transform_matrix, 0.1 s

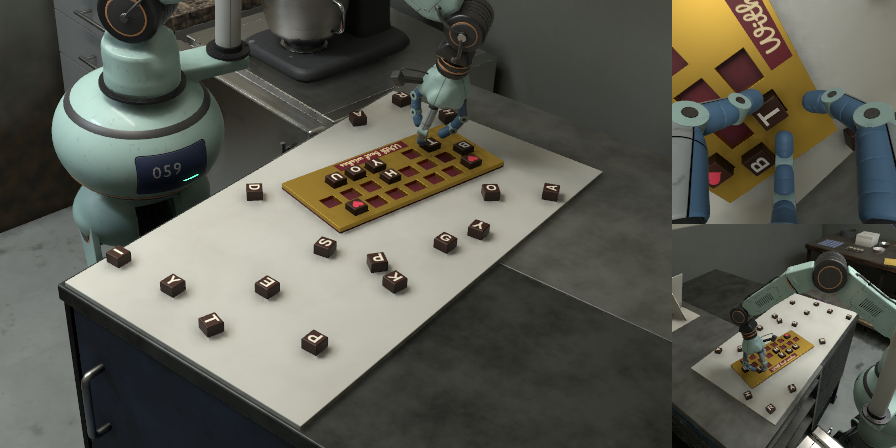R 365 401 974, -29 -3 -96, -54 83 14, 40, tips 0 -29 146, 23 13 146, -25 15 146. Base. Camera 1744 -713 1962, -69 46 -56, 54 84 3
matrix: -0.792 -0.536 -0.293 0.365 -0.552 0.833 -0.033 0.401 0.262 0.136 -0.955 0.974; gripper: 0.040; thumb: 0.000 -0.029 0.146; index: 0.023 0.013 0.146; middle: -0.025 0.015 0.146
base: 0.000 0.000 0.000

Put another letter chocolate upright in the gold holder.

matrix: -0.788 -0.544 -0.291 0.364 -0.560 0.828 -0.032 0.402 0.258 0.138 -0.956 0.976; gripper: 0.054; thumb: 0.000 -0.037 0.147; index: 0.031 0.018 0.147; middle: -0.031 0.018 0.147
